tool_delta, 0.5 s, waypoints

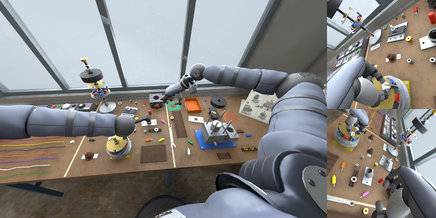R 45 417 454, 0 100 0, -98 0 18, 20, tips 17 22 106, 17 72 108, 6 43 74, -10 40 66, -21 39 60. L -208 494 301, -14 99 -7, 57 2 -82, 5, tips 16 -32 124, 16 -59 125, 7 -45 63, -10 -43 56, -22 -42 51. Base. Head -24 45. Camera 1389, 0 71 71, 100 0 0

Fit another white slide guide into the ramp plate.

R501500499500500500501t500499501i500501500m500500499r500500499l501500498 L502501506500500500495t501489497i501510497m500500500r500500500l501501501 B500500500 E502500
